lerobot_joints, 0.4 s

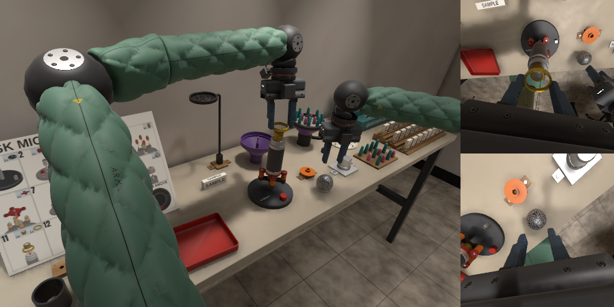R joints 100 58 -90 117 -82 95 -106, 676 -277 125, 0 0 -100, -25 -97 0, 38. L joints 114 18 -96 91 123 -95 68, 706 -88 257, -20 2 -98, -8 -100 0, 48. Torso joints 462. Camera 104 273 587, 80 -28 -54, -31 -95 4
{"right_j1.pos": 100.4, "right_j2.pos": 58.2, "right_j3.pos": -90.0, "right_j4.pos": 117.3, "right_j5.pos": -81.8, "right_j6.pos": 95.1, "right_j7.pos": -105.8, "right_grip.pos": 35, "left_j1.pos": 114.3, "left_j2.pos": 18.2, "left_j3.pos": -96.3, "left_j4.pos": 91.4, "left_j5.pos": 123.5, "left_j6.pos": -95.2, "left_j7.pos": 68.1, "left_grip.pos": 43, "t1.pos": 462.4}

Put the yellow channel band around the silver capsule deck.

{"right_j1.pos": 100.4, "right_j2.pos": 58.2, "right_j3.pos": -90.0, "right_j4.pos": 117.3, "right_j5.pos": -81.8, "right_j6.pos": 95.1, "right_j7.pos": -105.8, "right_grip.pos": 35, "left_j1.pos": 112.7, "left_j2.pos": 18.4, "left_j3.pos": -96.8, "left_j4.pos": 92.6, "left_j5.pos": 122.0, "left_j6.pos": -93.8, "left_j7.pos": 68.6, "left_grip.pos": 34, "t1.pos": 462.4}
